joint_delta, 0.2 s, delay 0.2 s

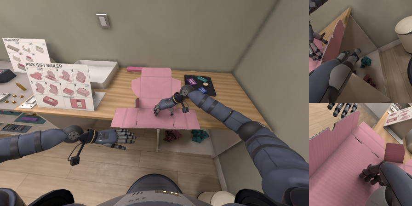R joints 52 32 -62 88 85 -66 -47, 517 -63 817, 2 2 -100, 3 100 2, 85, tips 15 -3 124, 21 96 125, 4 97 125, -12 97 121, -28 97 106. L joints 63 79 -102 126 100 -26 -53, 323 206 796, 4 -13 -99, -20 97 -13, 29, tips 56 -104 74, 27 -143 96, 4 -153 102, -17 -145 97, -40 -123 85. Torso joints 665. Base. Head 0 49. Camera 124 0 1375, 66 0 -75, 0 -100 0

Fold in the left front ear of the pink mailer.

R493493493477501499481485t495511501i500499500m501496502r500500500l500500500 L553476552426552364483499r500501501l499500500 T499 B500500500
